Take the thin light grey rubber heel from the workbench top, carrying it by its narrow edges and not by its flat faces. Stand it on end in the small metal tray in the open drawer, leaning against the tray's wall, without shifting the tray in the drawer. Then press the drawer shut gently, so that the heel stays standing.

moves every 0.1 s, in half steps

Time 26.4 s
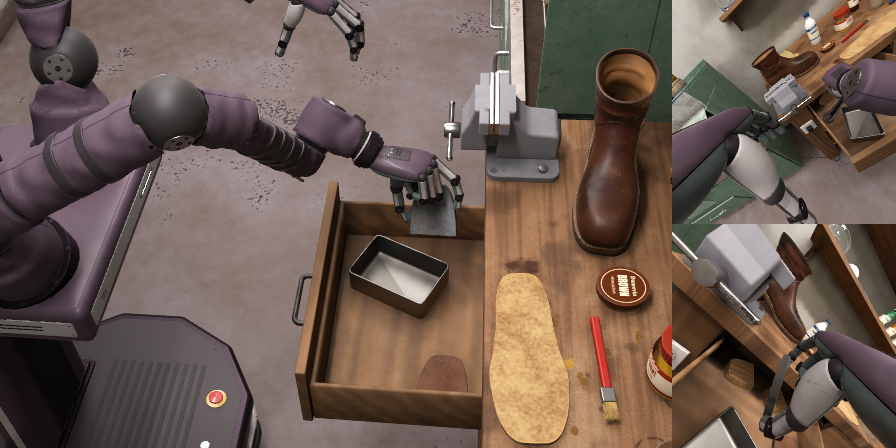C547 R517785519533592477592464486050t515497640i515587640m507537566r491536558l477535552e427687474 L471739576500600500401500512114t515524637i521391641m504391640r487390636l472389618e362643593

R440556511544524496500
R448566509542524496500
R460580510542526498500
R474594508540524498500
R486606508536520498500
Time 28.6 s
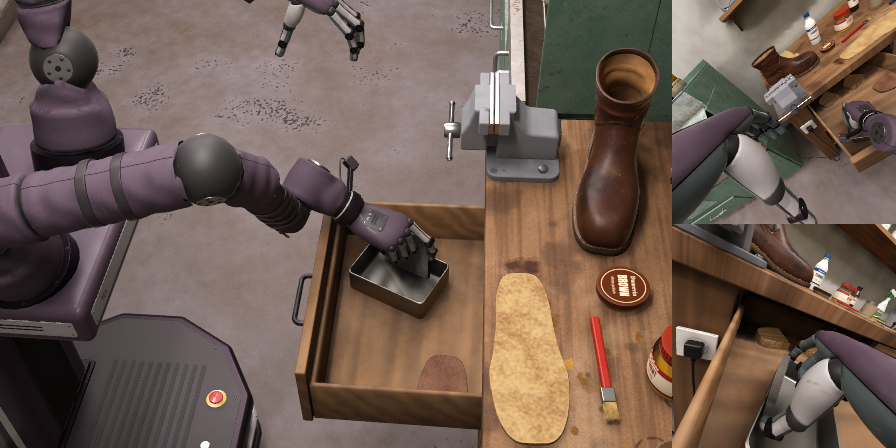C547 R508819525535593508583473452050t515497640i515587640m507537566r491536558l477535552e436710472 L471739576500600500401500512114t515524637i521391641m504391640r487390636l472389618e362643593

R498510498
R498510498
R498498498
R498496498
hold
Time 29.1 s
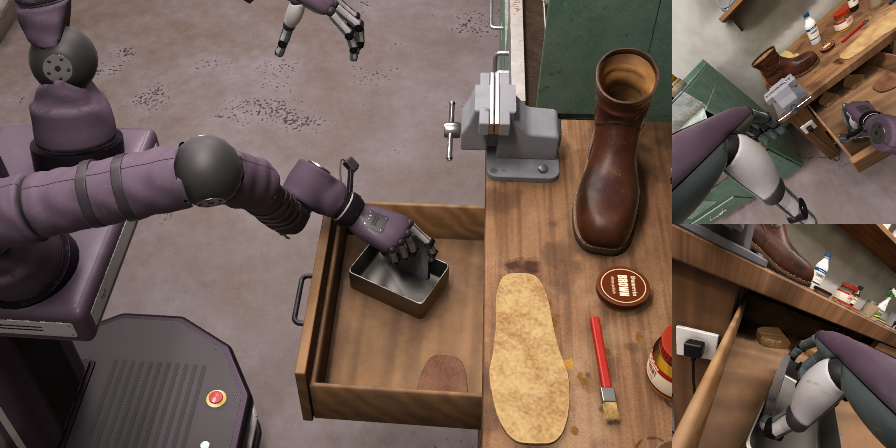C547 R508820525535593509584473452050t515497640i516587640m507537566r491536558l477535552e436711472 L471739576500600500401500512114t515524637i521391641m504391640r487390636l472389618e362643593

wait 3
Rt501510501i500490500
Rt500502500i500498500
Rt500498500i500501500
Rt500497500i500503500
Rt500494500i500506500m500500501r500499501l500499501
Rt500493500i500507500m500499507r500498506l500498505
Rt500495500i500505500m500497509r500496508l501497507
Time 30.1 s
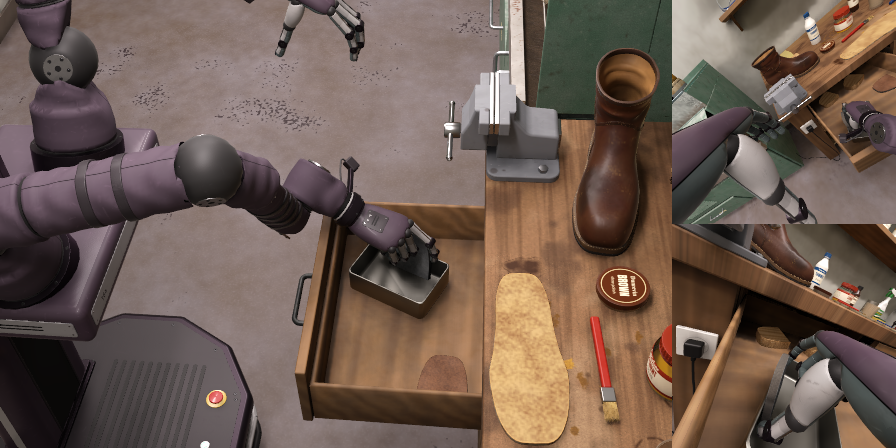C547 R508819525535593508584473452061t515490640i515594641m507537568r491535560l477534554e436711472 L471739576500600500401500512114t515524637i521391641m504391640r487390636l472389618e362643593

Rt500499500i500501500m500498509r500497508l501498507
R496494496t500498500i500503500m500499506r500499506l500499505
R492478490m500500504l500500503
R486454484i500502500r500500502l500500502
R478426478500502500500t500499500m500501502l500500501
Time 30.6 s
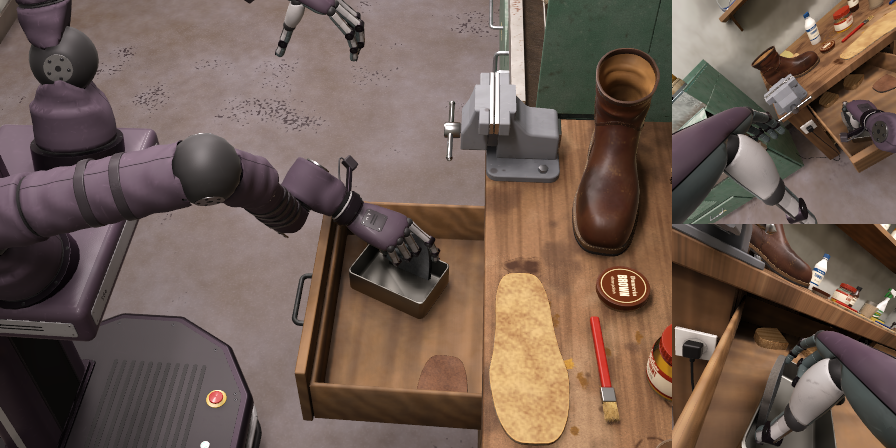C547 R508818524535593508584473452066t515486640i515598641m507534579r491532569l478532562e435708471 L471739576500600500401500512114t515524637i521391641m504391640r487390636l472389618e362643593

R468404478500504502500
R456386480498504504500m500500501
R442378483498506506500
R420388481496506508500
R400408479496508508500
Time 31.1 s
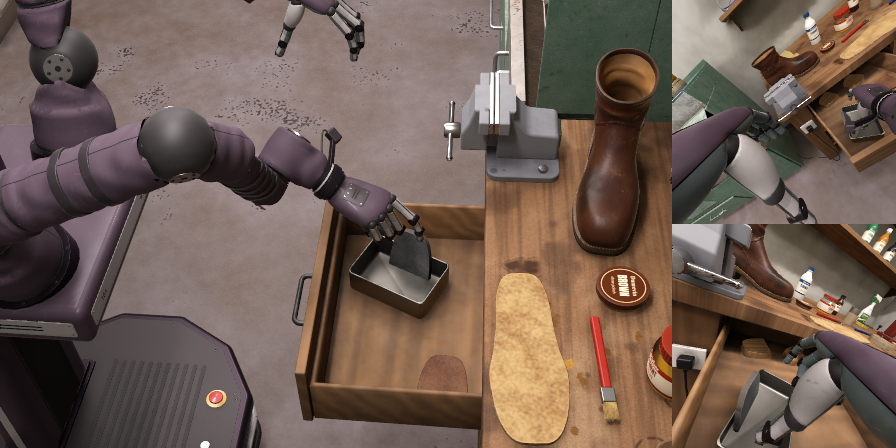C547 R499796520533594507582475449066t515486640i515598641m507535580r491532570l478532562e429690464 L471739576500600500401500512114t515524637i521391641m504391640r487390636l472389618e362643593

R380440475496508508500
R366466472496508508500
R360484470496508508500
R356494468496508508500
R356498468496508508500
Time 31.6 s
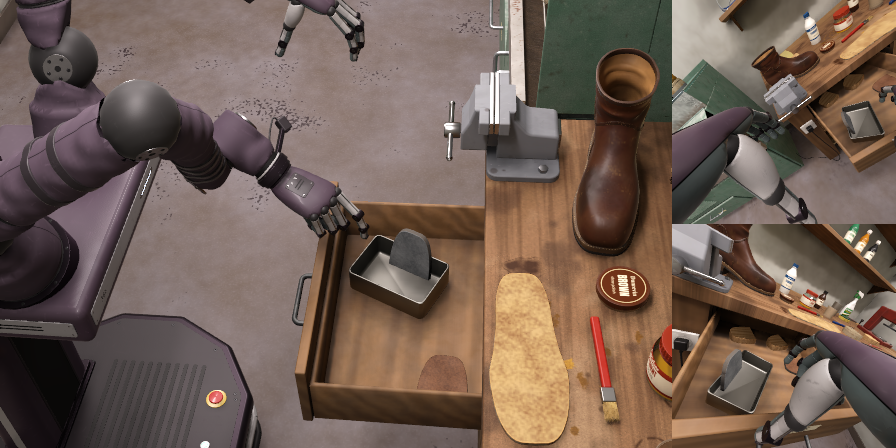C547 R476789516529596504581477446066t515485640i515598641m507535580r491532570l478532562e421677461 L471739576500600500401500512114t515524637i521391641m504391640r487390636l472389618e362643593

R358506470496508508500
R368526473496510508500
R388552475496510510500e538558490
R426582483496510510500e570620473
R462600490496508508500e578648469
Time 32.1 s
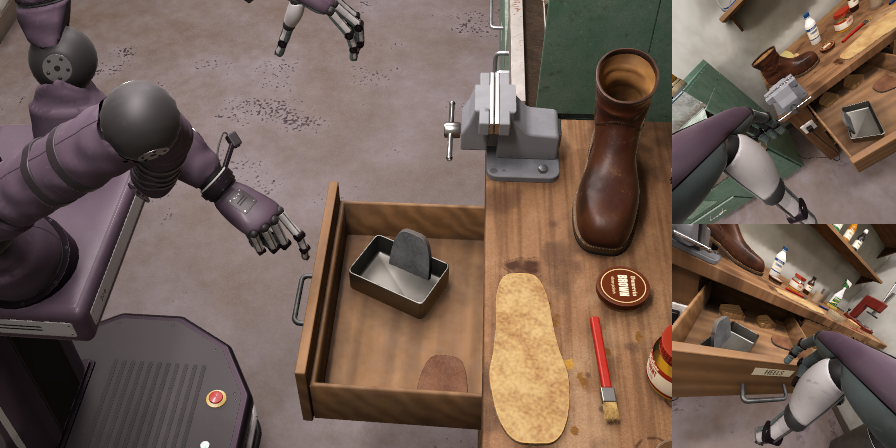C547 R450795510523597499579480441066t515485640i515598641m507535580r491532570l478532562e424681460 L471738576500600500401500512114t515524637i521391641m504391640r487390636l472389618e362643593

R494594494498506506500e560630479
R510574496
R510544496
hold
hold
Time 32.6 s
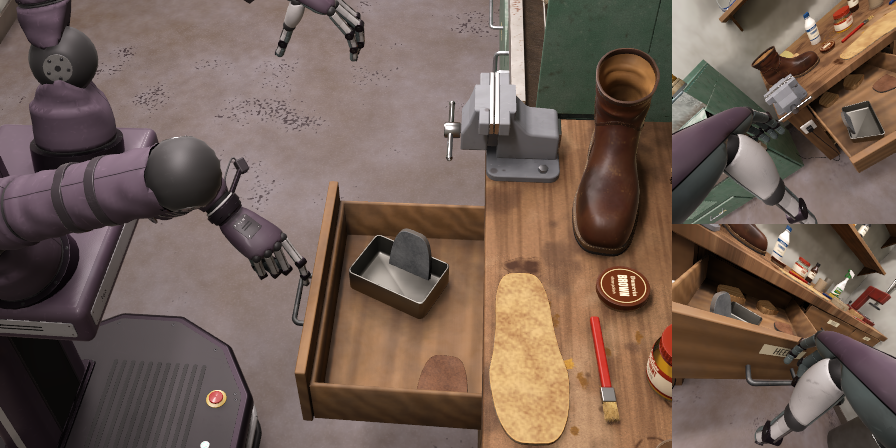C547 R450809509521598497578482439066t515485640i515598641m507535580r491532570l478532562e432698458 L471738576500600500401500512114t515524637i521391641m504391640r487390636l472389618e362643593

hold
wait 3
R500498500
R500498502
hold
hold
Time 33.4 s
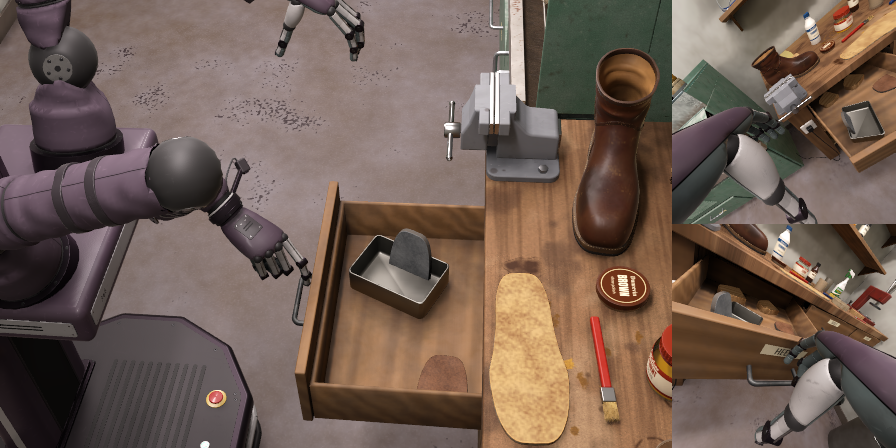C547 R450809509521598498578482439066t515485640i515598641m507535580r491532570l478532562e432699458 L471738576500600500401500512114t515524637i521391641m504391640r487390636l472389618e362643593

hold
R506498496
R514498496
R522498494
R528498494500500498500
R536500492498500496500
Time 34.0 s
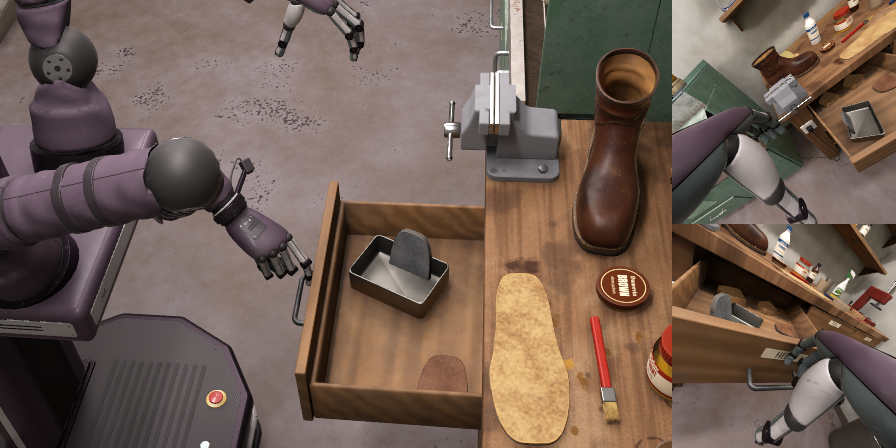C547 R453809509521598497577482439065t515485640i514595641m507535580r491532570l478532562e432698457 L471738576500600500401500512114t515524637i521391641m504391640r487390636l472389618e362643593

R550502491498500492500i501504500
R564504489498500488500i501506500
R576506489498500486500
R588506487498500484500i501507499
R594506485498498482500i501507499
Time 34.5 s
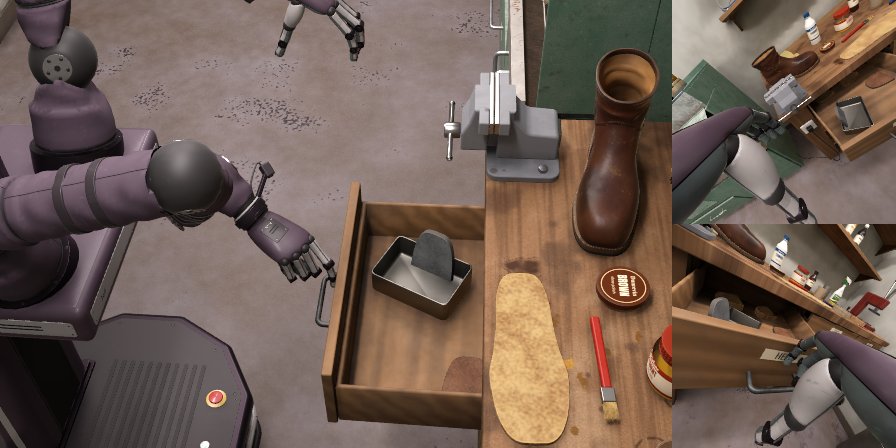C547 R465810507528596496576475439065t515485640i514595641m507535580r491532570l478532562e432700457 L471738576500600500401500512114t515524637i521391641m504391640r487390636l472389618e362643593

R600506485498498480500i502508498
R600508485498498480500
R602506485498500480500i502510498
R602506485498500480500
R604506485498500478500i501510499
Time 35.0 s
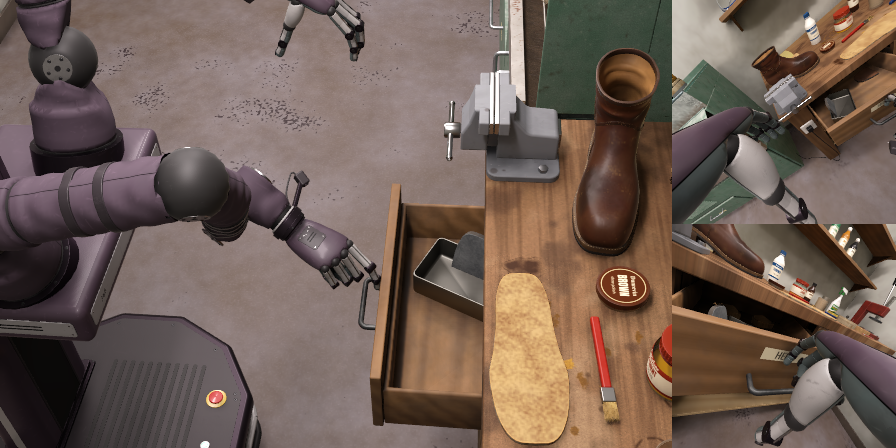C547 R485812505540592495572465440065t515485640i515596640m507535580r491532570l478532562e434704458 L471738576500600500401500512114t515524637i521391641m504391640r487390636l472389618e362643593

R604504485498500478500i501511499
R604504485498498478500
R602504483498498478500
R602504483496498480500
R600504483496500480500i501510499
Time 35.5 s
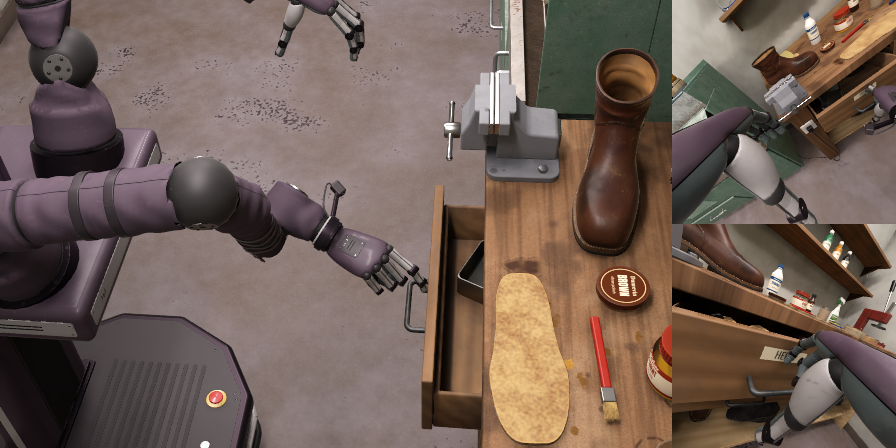C547 R505813502552585493567455441066t515485640i515598640m507535580r491532570l478532562e436711461 L471738576500600500401500512114t515524637i521391641m504391640r487390636l472389618e362643593

R596502485
R588500487
R576496487
R562496489
R544496490
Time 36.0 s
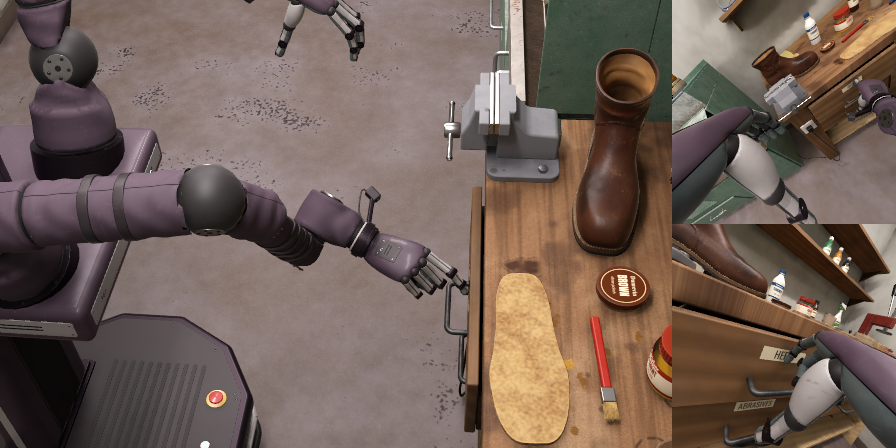C547 R521814500556582492564451441067t515486640i515599641m507535580r491532570l478532562e437717463 L471738576500600500401500512114t515524637i521391641m504391640r487390636l472389618e362643593

R530496492
Ri501507499
hold
R506496496500500498500
hold
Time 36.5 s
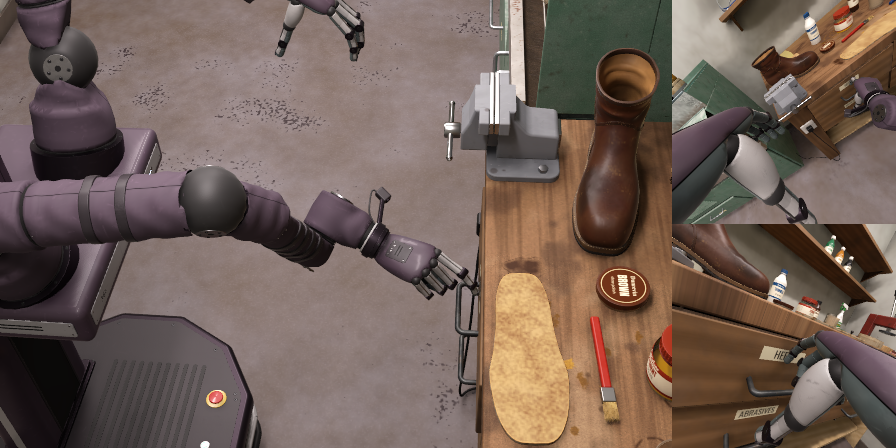C547 R525814500557582492564451441067t515486640i515599641m507535580r491532570l478532562e437718464 L471738576500600500401500512114t515524637i521391641m504391640r487390636l472389618e362643593

hold
Ri501507499
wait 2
R504496496
Ri501506499
R506496496
hold
